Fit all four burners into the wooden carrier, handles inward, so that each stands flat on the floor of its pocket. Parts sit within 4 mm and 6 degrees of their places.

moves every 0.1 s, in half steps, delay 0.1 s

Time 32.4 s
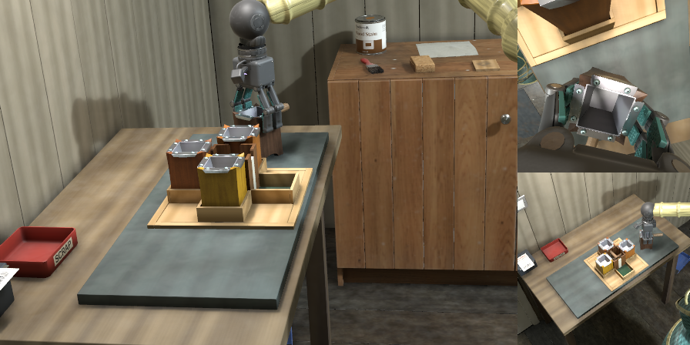C522 R484659711500600500429500571079e593579758

R503422484500486500500
R508396471500474500500e510470491
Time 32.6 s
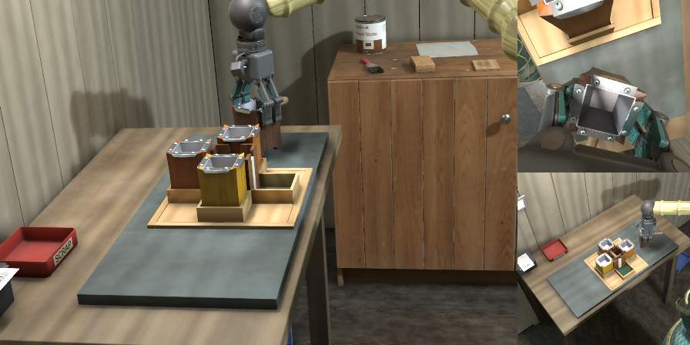C522 R484653710500600500427500569079e593578757

R513390451502456501500e501494498
R515400439500442500500e488520504
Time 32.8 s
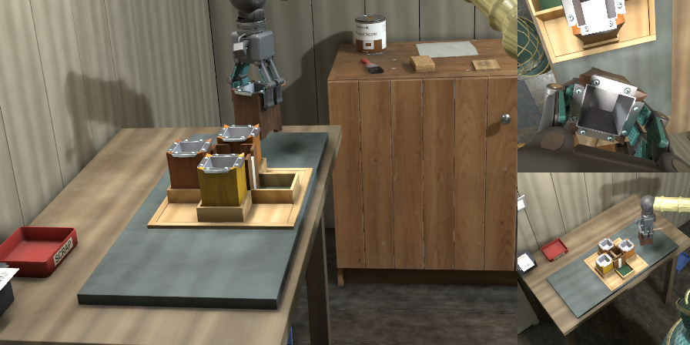C522 R485641707500600500419500559079e594575756

R514420435501434498500e482510498
R515438433499430497500
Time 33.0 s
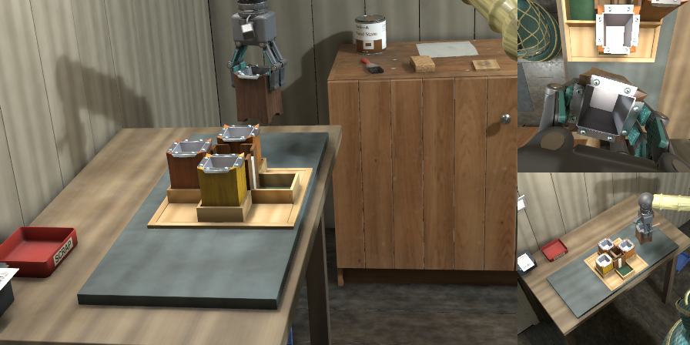C522 R487631699500600500408500538079e593576757

R517452427499430497500
R517458426501430498500
